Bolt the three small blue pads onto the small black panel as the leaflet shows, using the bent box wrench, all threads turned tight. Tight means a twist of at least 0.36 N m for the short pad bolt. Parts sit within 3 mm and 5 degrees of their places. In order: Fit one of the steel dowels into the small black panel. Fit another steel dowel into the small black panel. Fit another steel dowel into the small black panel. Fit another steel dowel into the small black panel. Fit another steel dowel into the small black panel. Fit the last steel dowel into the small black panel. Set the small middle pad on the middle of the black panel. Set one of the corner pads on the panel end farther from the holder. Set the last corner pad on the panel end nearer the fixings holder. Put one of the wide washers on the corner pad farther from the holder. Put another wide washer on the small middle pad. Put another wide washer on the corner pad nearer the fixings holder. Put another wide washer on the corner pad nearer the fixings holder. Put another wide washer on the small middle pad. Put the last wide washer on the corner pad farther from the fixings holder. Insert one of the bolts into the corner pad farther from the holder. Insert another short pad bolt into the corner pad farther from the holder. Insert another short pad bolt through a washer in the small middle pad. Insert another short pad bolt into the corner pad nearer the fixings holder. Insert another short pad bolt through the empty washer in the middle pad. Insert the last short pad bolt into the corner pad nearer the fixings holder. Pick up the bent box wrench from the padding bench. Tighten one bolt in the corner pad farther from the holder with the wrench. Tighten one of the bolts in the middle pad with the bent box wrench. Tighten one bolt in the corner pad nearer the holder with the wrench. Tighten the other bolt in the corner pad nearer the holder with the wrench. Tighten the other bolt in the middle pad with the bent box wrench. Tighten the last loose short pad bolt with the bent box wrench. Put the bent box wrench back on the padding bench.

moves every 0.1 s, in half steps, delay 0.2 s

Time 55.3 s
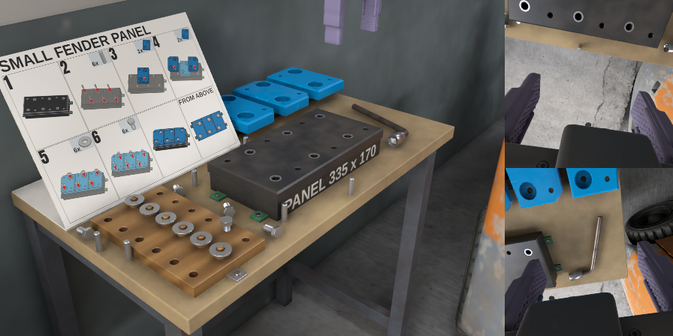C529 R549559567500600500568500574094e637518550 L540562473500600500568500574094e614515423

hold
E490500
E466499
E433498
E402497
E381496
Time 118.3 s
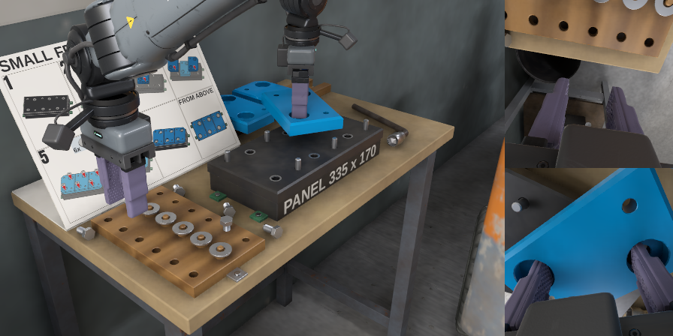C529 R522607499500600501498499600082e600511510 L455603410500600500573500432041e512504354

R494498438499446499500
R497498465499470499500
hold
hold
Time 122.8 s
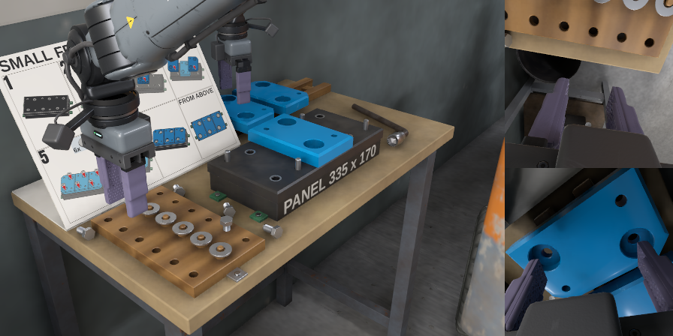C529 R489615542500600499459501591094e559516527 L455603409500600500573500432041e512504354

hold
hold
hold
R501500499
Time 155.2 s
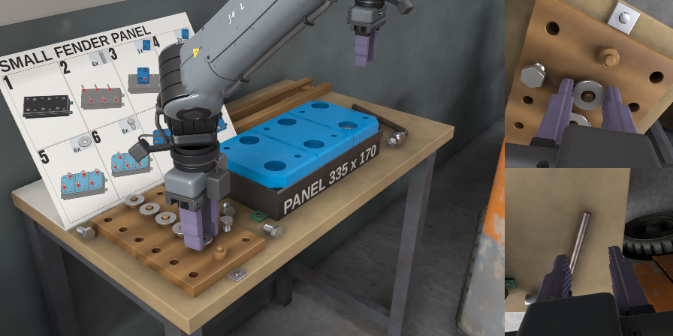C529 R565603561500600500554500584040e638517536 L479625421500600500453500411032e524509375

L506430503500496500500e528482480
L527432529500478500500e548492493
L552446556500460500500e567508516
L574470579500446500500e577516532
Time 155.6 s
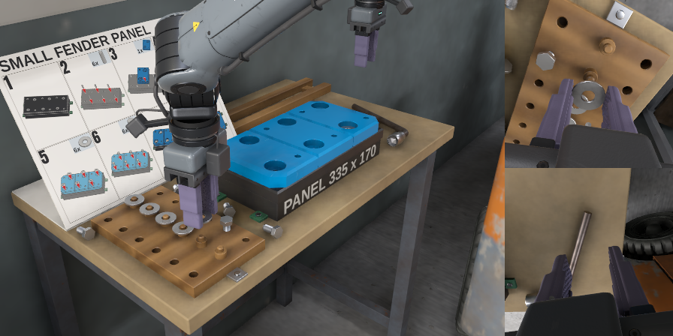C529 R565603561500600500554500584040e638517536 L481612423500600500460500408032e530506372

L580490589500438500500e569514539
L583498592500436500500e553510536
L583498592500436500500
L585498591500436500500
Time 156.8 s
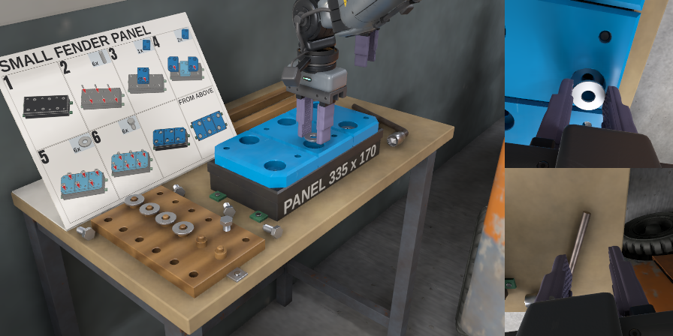C529 R565603561500600500554500584040e638517536 L527608474500600500574500432032e544517395

hold
L500506500
L499512499
L499512499
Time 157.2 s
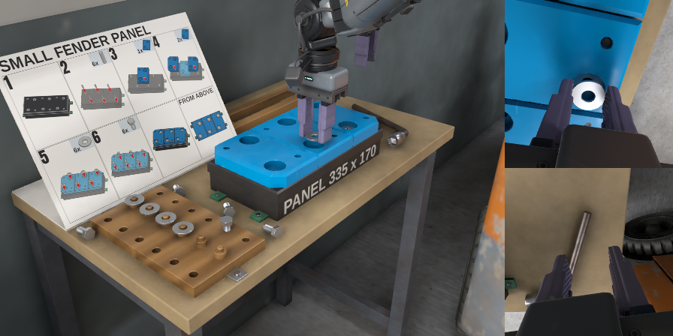C529 R565603561500600500554500584040e638517536 L527609474500600500574500432032e545517395

L497510500
L500506500
L500502500
hold
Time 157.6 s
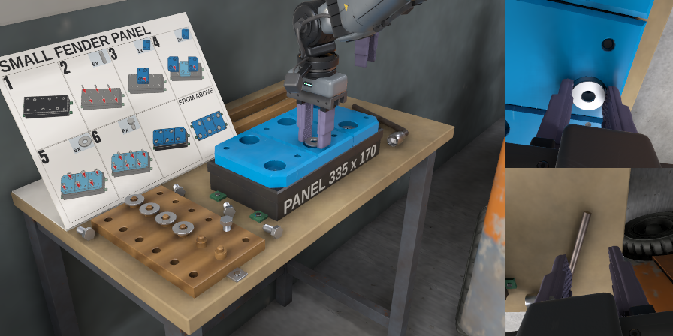C529 R565603561500600500554500584040e638517536 L527611474500600500574500432032e546517396

hold
L500500500500500500510
hold
hold
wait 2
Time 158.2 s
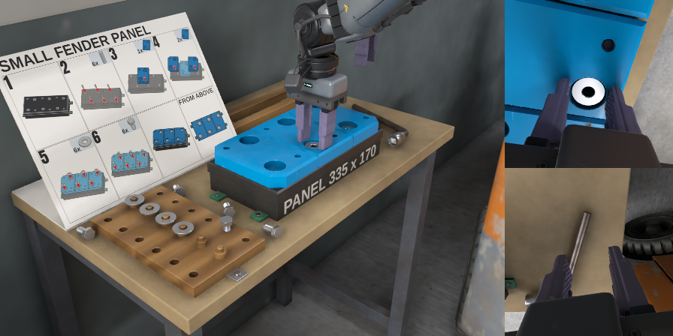C529 R565603561500600500554500584040e638517536 L527611474500600500574500432042e546517396

hold
L482484484500512500503
L460472466500528500500
L437480447500542500500
L423494435500552500500e510478461
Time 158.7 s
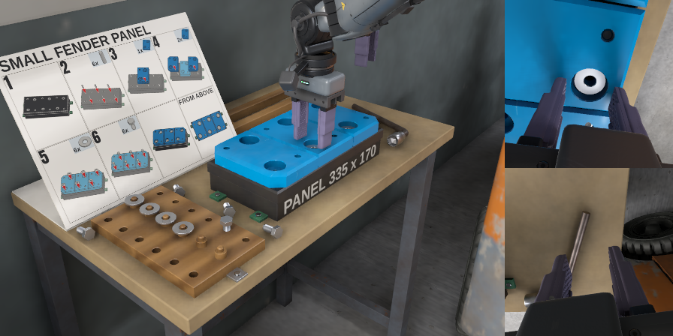C529 R565603561500600500554500584040e638517536 L523608470500600500566500425045e544516392

L416500428500558500500e517480471
L415500426500560500500e515486481
L415502426500560500500e506492489
L416502428500558500500e493498493
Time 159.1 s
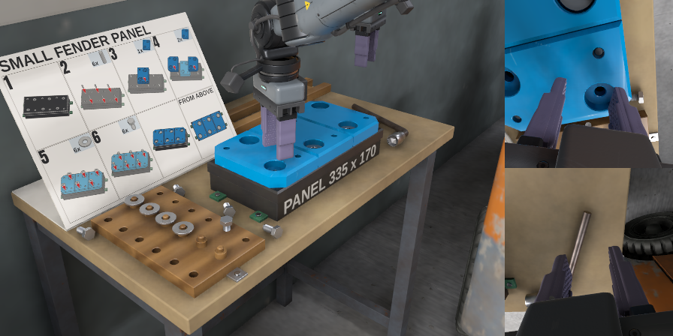C529 R565603561500600500554500584040e638517536 L505607455500600500529500404045e546512385

L415500426500558500500e478504494
L415500426500558500500e461504490
L418500429500558500500e443502482
L423506435500554500500e431496476
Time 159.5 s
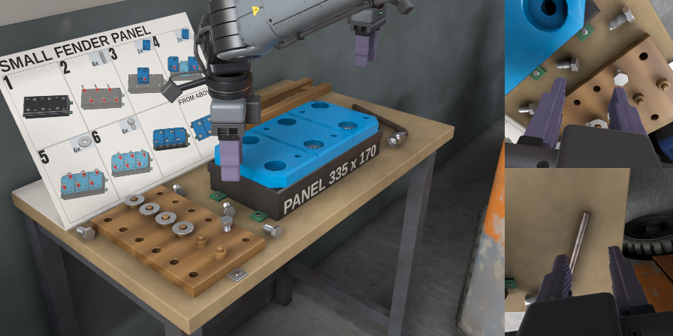C529 R565603561500600500554500584040e638517536 L486607438500600500483500401045e541512383

L445524453500538500500e438496481
L470544473500522500500e454498491
L488554490500510500500
L497550497500502500500
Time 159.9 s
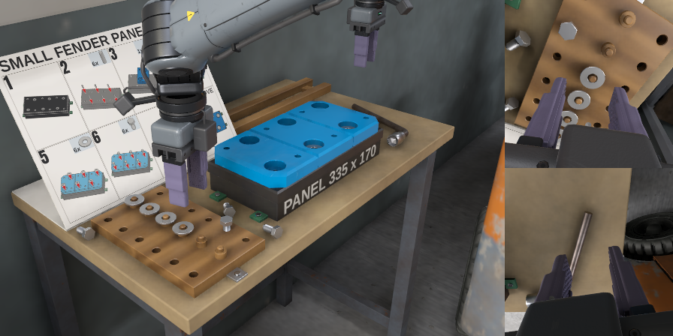C529 R565603561500600500554500584040e638517536 L474613427500600500454500411045e528511379

L500528500
L500508500
L500500500
hold
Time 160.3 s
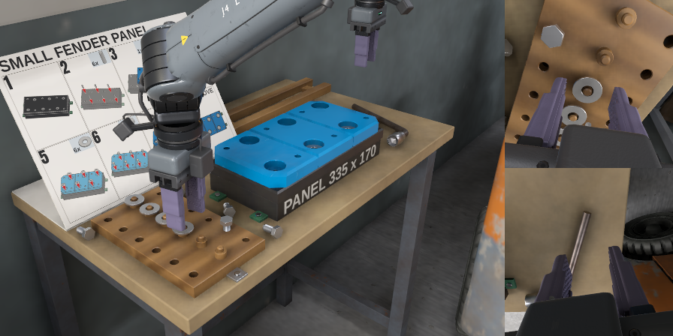C529 R565603561500600500554500584040e638517536 L473620427500600500453500411045e525512380

L500504500
L493522504
L488536508500500500497
L490526507
hold
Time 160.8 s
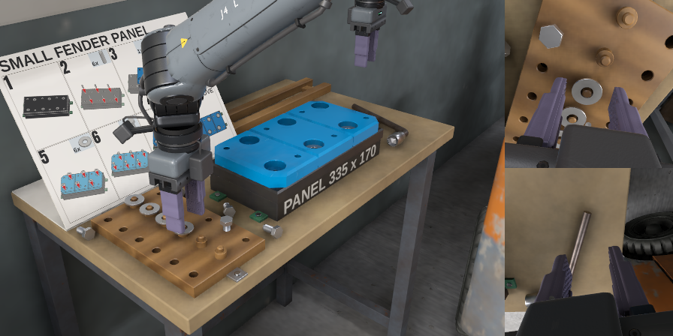C529 R565603561500600500554500584040e638517536 L472623427500600500453500411045e522514382

L500500497500500500497
hold
L500500500500500500497
hold
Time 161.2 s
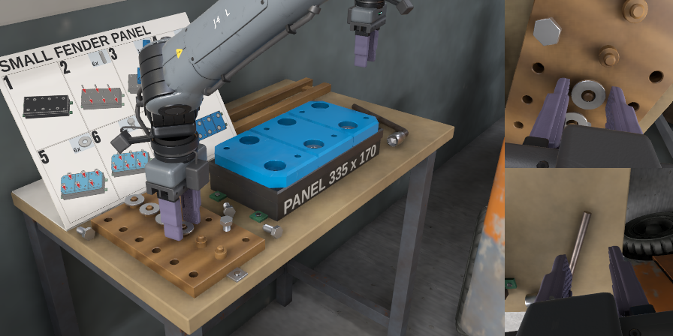C529 R565603561500600500554500584040e638517536 L471625428500600500454500411039e522514383

L500500500500500500497
hold
L500500500500500500497
hold
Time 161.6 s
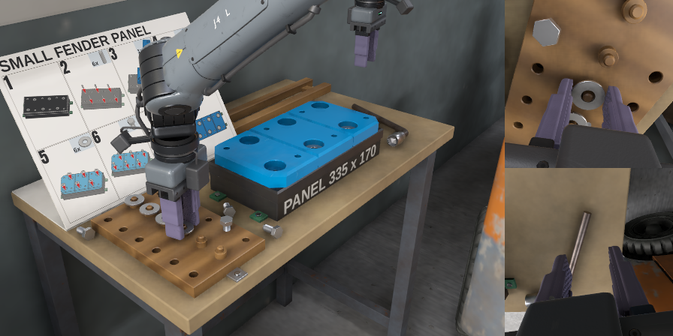C529 R565603561500600500554500584040e638517536 L471625428500600500454500411032e522514383

L501500501500500500497
hold
L500500500
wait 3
L499494501
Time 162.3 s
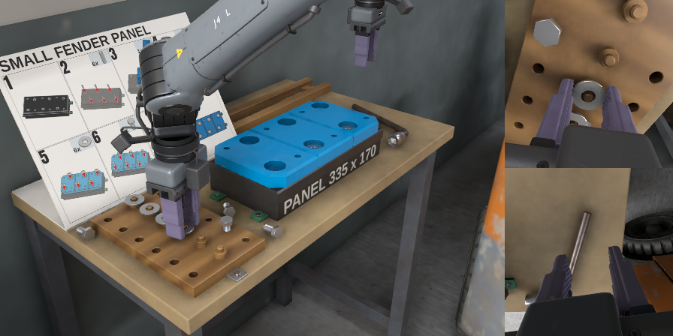C529 R565603561500600500554500584040e638517536 L471625428500600500454500411032e522514383

L503484503500498500500e513500499
L517464512500486500500e538498497
L539448524500472500500e562498499
L565450543500450500500e586500510
L587456558500432500500e601498520
